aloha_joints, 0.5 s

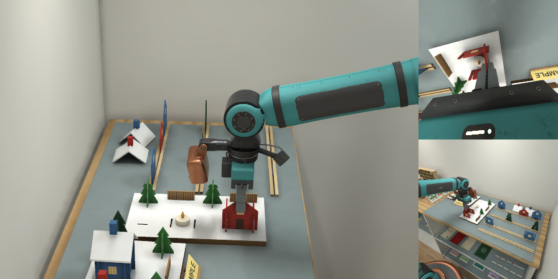R joints 19 -8 113 0 74 -4, 542 -168 88, 0 0 -100, 27 96 0, 2. Base. Camera 916 1109 893, -21 -88 -44, -98 22 2
[0.337, -0.133, 1.972, 0.003, 1.298, -0.069, 0.02, 0.000, 0.000, 0.000]

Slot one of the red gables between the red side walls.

[0.336, -0.130, 1.979, 0.002, 1.289, -0.068, 0.13, 0.000, 0.000, 0.000]
